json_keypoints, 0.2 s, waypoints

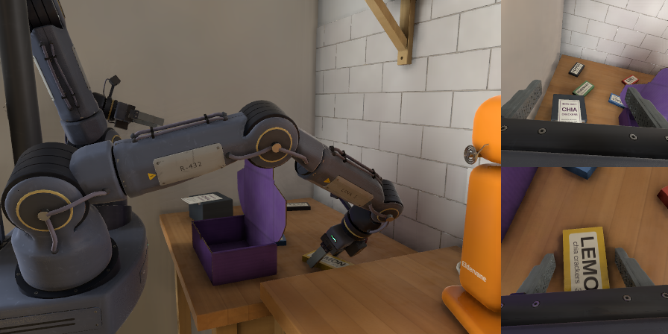R 593 -13 20, -29 57 -76, 89 45 0, 78. L 211 371 329, 94 12 -32, 16 -98 13, 110. Base. Camera 228 -796 403, 22 96 -19, 97 -23 -1
{"right": {"points": [627.6, -82.0, 111.3, 549.0, -35.2, 19.5, 636.4, 9.1, 19.5]}, "left": {"points": [97.7, 357.1, 367.2, 221.3, 307.6, 337.3, 200.0, 434.8, 321.0]}, "base": [0.0, 0.0, 0.000]}

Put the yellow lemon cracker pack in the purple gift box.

{"right": {"points": [627.9, -81.0, 111.3, 561.2, -28.4, 19.6, 623.4, 3.7, 19.5]}, "left": {"points": [97.8, 357.2, 367.0, 221.4, 307.7, 337.3, 200.1, 434.9, 320.9]}, "base": [0.2, 0.1, 0.000]}
